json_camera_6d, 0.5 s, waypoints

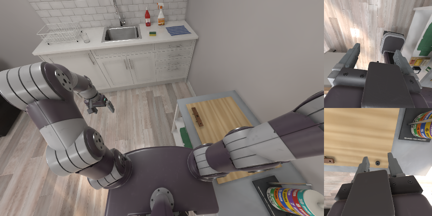R 485 224 531, 14 54 83, 46 71 -53, 52. L -357 16 669, 0 55 83, 100 -5 3, 94. Base. Camera 798, 0 -55 -83
{"right": {"position": [0.485, 0.224, 0.531], "rotation": [0.878, -0.455, 0.150, 0.460, 0.711, -0.533], "gripper": 0.052}, "left": {"position": [-0.357, 0.016, 0.669], "rotation": [-0.061, -0.831, 0.553, 0.998, -0.050, 0.034], "gripper": 0.094}, "base": [0.000, 0.000, 0.000]}

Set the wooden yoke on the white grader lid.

{"right": {"position": [0.403, 0.145, 0.661], "rotation": [0.464, -0.772, 0.434, 0.884, 0.374, -0.280], "gripper": 0.052}, "left": {"position": [-0.357, 0.016, 0.669], "rotation": [-0.061, -0.831, 0.553, 0.998, -0.051, 0.033], "gripper": 0.094}, "base": [0.000, 0.000, 0.000]}
